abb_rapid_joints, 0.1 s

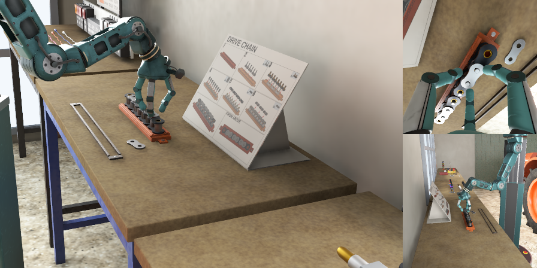R joints 45 20 89 -11 -72 -163, 398 -348 70, -1 2 -100, -47 88 2, 51, tips 0 -26 153, 33 19 152, -32 19 152. Torso joints 743. Base. Camera -1065 -529 551, 94 2 -35, 4 -100 4
MoveAbsJ [45.2,20.1,89.3,-11.1,-72.3,-163.3], vmax, fine, tool0;
g_MoveTo 50.6;
Set_thumb [0.0,-25.5,152.7];
Set_index [32.7,18.9,152.0];
Set_middle [-32.5,18.8,151.8];
Set_torso [743.3];
Set_base [0.0,0.0,0.0];

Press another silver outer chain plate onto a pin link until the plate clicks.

MoveAbsJ [45.3,20.4,91.5,-11.5,-75.0,-162.9], vmax, fine, tool0;
g_MoveTo 78.1;
Set_thumb [0.0,-46.8,152.9];
Set_index [41.4,23.8,152.7];
Set_middle [-41.1,23.7,152.5];
Set_base [-0.1,0.0,0.0];
